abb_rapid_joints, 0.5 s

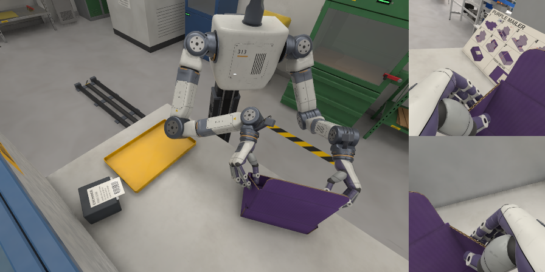R joints 36 17 -51 116 -20 -103 127, 588 -91 1073, 74 29 -60, 38 -93 2, 13, tips 18 31 124, 20 61 128, 4 57 125, -13 60 121, -28 58 110. L joints 29 19 -14 102 25 -63 68, 673 149 1072, 39 -69 -61, -87 -48 -1, 18, tips 19 -33 124, 21 -68 127, 3 -63 126, -12 -57 121, -28 -57 110. Torso joints 783. Base. Camera 889 -336 1663, -65 15 -74, 14 99 8
T_ROB_R: MoveAbsJ [36.4,17.1,-51.0,116.1,-19.9,-103.4,127.0], vmax, fine, tool0;
T_ROB_R: g_MoveTo 13.3;
T_ROB_R: Set_thumb [17.5,30.6,124.0];
T_ROB_R: Set_index [20.1,60.6,128.0];
T_ROB_R: Set_middle [3.8,57.2,125.0];
T_ROB_R: Set_ring [-12.6,60.0,121.3];
T_ROB_R: Set_little [-28.2,57.6,110.1];
T_ROB_L: MoveAbsJ [28.9,19.1,-14.4,102.4,24.9,-63.1,68.4], vmax, fine, tool0;
T_ROB_L: g_MoveTo 17.8;
T_ROB_L: Set_thumb [19.2,-32.8,124.1];
T_ROB_L: Set_index [21.2,-68.4,127.4];
T_ROB_L: Set_middle [3.4,-62.9,126.1];
T_ROB_L: Set_ring [-11.7,-57.2,120.7];
T_ROB_L: Set_little [-28.2,-56.9,110.2];
Set_torso [783.5];
Set_base [0.0,0.0,0.0];

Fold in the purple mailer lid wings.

T_ROB_R: MoveAbsJ [34.5,27.7,-46.4,121.4,-7.3,-90.2,122.0], vmax, fine, tool0;
T_ROB_R: g_MoveTo 58.2;
T_ROB_R: Set_thumb [14.8,10.5,124.3];
T_ROB_R: Set_index [21.3,83.2,124.9];
T_ROB_R: Set_middle [3.8,83.3,125.0];
T_ROB_R: Set_ring [-12.7,83.4,121.7];
T_ROB_R: Set_little [-27.1,85.8,109.1];
T_ROB_L: MoveAbsJ [34.5,24.4,-14.5,91.7,46.4,-59.0,51.0], vmax, fine, tool0;
T_ROB_L: g_MoveTo 58.0;
T_ROB_L: Set_thumb [16.1,-10.8,124.1];
T_ROB_L: Set_index [20.5,-83.6,125.5];
T_ROB_L: Set_middle [3.6,-83.4,125.6];
T_ROB_L: Set_ring [-12.8,-83.9,121.7];
T_ROB_L: Set_little [-27.3,-85.8,109.3];
Set_base [0.0,0.1,0.0];
